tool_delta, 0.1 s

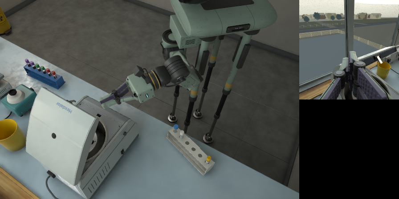R -137 598 443, -89 17 -43, -43 1 90, 0. Camera 1058, 0 79 61, 100 1 0

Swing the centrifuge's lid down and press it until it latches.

R519518549510503497501
